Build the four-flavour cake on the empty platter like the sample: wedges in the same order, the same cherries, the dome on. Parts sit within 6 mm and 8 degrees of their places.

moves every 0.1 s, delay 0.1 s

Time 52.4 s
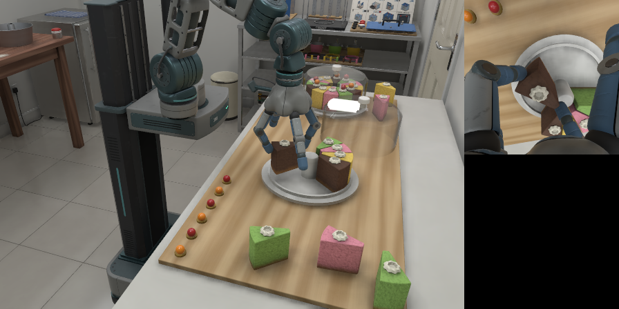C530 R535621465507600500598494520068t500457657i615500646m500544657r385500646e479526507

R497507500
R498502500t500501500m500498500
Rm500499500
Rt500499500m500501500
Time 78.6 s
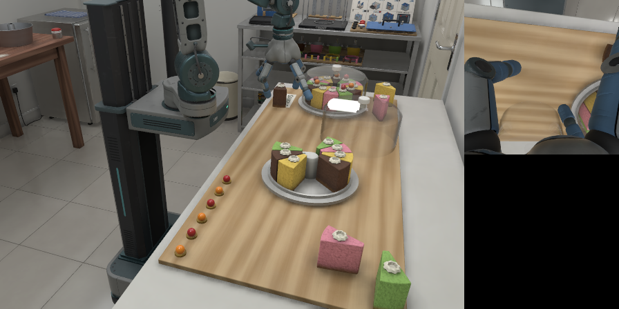C530 R540610556504600502585496552088t500446658i624500638m500553657r376500638e474522524

R504505569498503503500
R504507565499503503500
R503510558500502502500
R502513544e524505525
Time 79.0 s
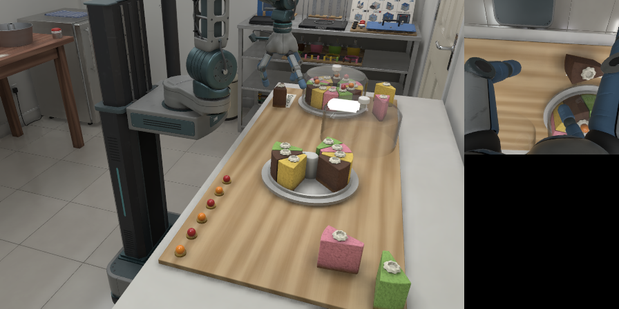C530 R541614582500600499587500549088t500446658i624500638m500553657r376500638e491522535

R502515529
R500510513501500500500
hold
hold
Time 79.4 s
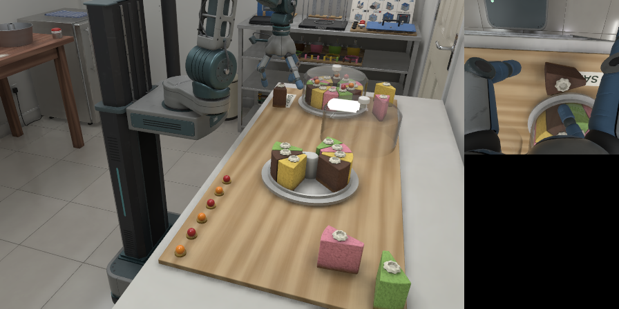C530 R541617588500600500587500549088t500446658i624500638m500553657r376500638e495523540

hold
hold
hold
R501511498
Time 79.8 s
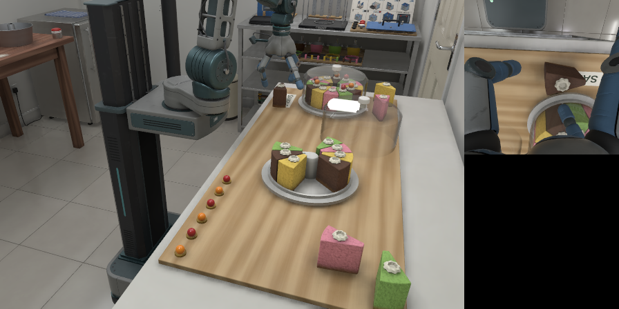C530 R541617588500600500587500549088t500446658i624500638m500553657r376500638e495523540

R501522498
R501530498
R501532499
R500530499
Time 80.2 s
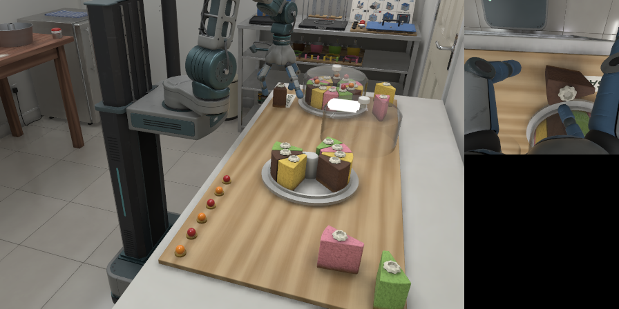C530 R542630587500600500587500549088t500446658i624500638m500553657r376500638e499525544

R500525500
R499515500
hold
hold
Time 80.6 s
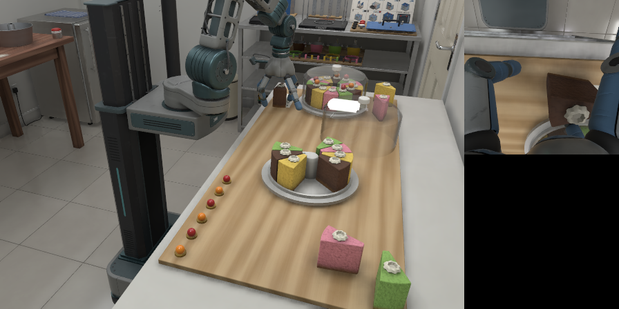C530 R542635587500600500587500549088t500446658i624500638m500553657r376500638e502526546

hold
R496500496
R490500492
R486499490
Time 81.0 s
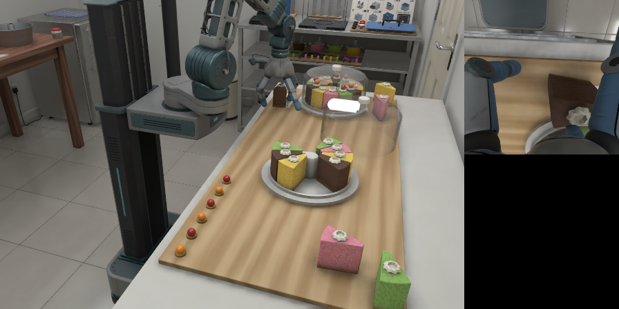C530 R540635585500600500587500549088t500446658i624500638m500553657r376500638e500525545

R486500489
R486500489
R486500489
R486499490
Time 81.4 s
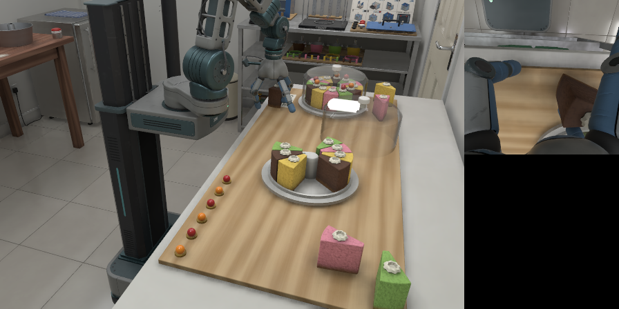C530 R533635580500600500587500549088t500446658i624500638m500553657r376500638e495524541

R489499492
R496493496
R502485501
R503474503
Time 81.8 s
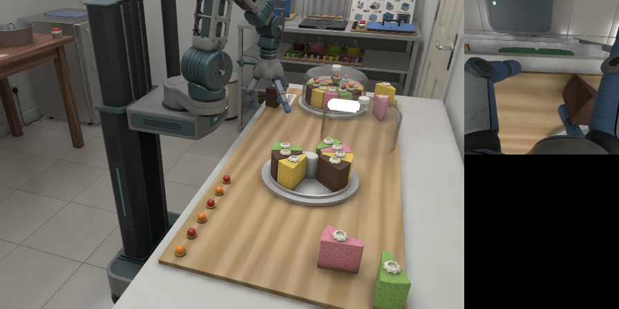C530 R532631579500600500587500549088t500446658i624500638m500553657r376500638e492523537

R501466502
R500465500
R500471499
R500483500
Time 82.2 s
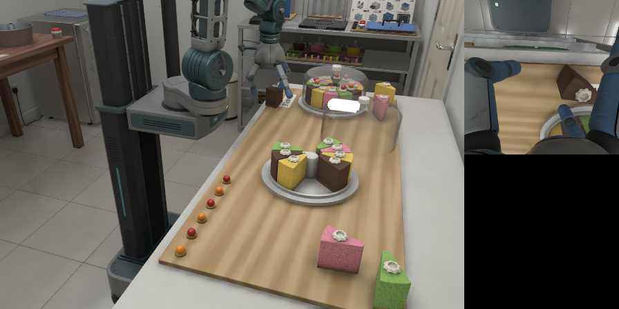C530 R532618579500600501587499549088t500446658i624500638m500553657r376500638e487522532

hold
R500499500
hold
hold
R501492502500498499500
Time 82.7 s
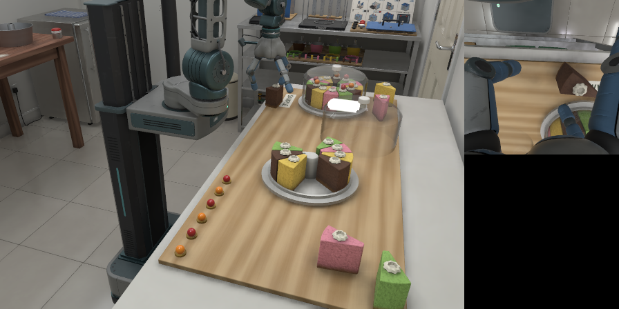C530 R532617579500600500587500549088t500446658i624500638m500553657r376500638e486522532

R501486504499496497500
R502487508499494496500
R505494514499492495500
R507500521498489492500
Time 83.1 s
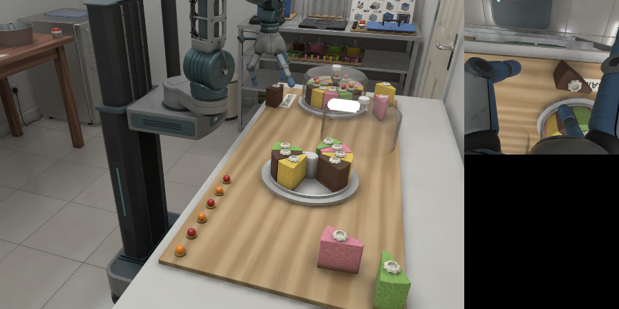C530 R533613583505600500583496556088t500446658i624500638m500553657r376500638e486522531

R509504526497486490500
R509507528496484489500
R509509527496484490500
R507513521497488492500
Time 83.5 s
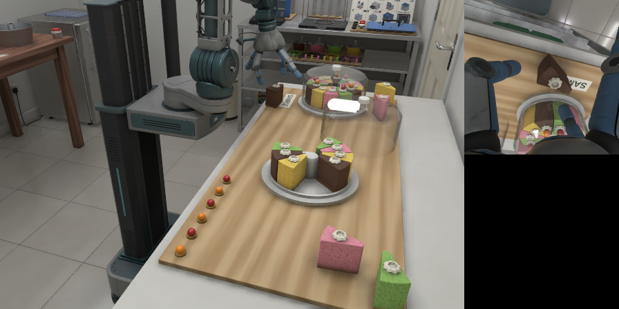C530 R537615594520598497568488572088t500446658i624500638m500553657r376500638e492522539

R504514513498493494500
R502510505
R501504501500499499500
R500500500
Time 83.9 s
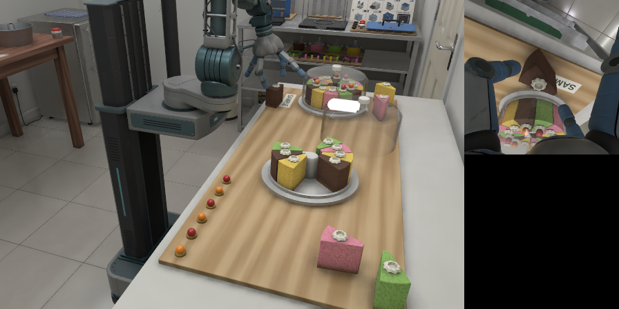C530 R539619597525597497563486577088t500446658i624500638m500553657r376500638e494522543

hold
hold
R502510499
R505519499
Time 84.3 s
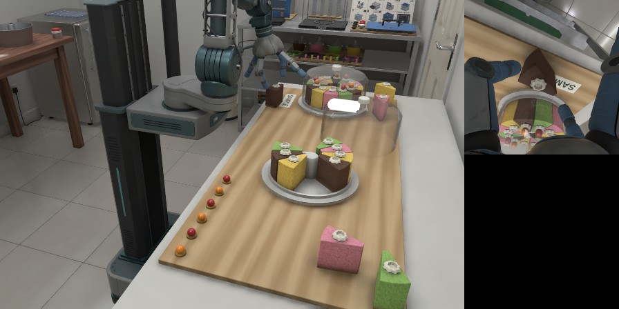C530 R539620597525597497562486577088t500446658i624500638m500553657r376500638e494522544

R506522499
R505519500
R503512499
hold
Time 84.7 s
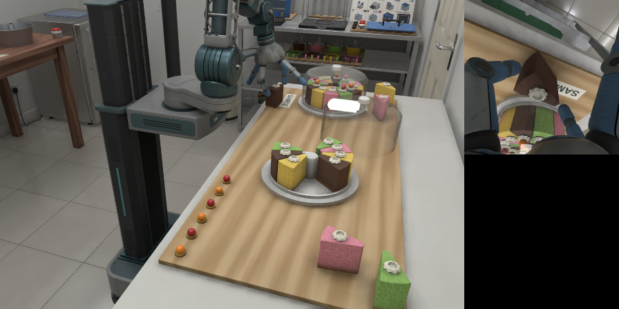C530 R541628597525597497563486577088t500446658i624500638m500553657r376500638e497523548

hold
Rt500505500m500495500
hold
Rt500505500m500495500
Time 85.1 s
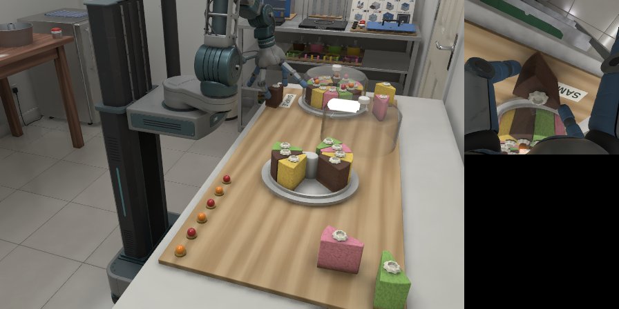C530 R541628597525597497562486577084t500448658i624500638m500552657r376500638e497523548

Rt500505500m500495500
Rt500505500m500495500
Rt500505500m500495500
Rt500501500m500498500
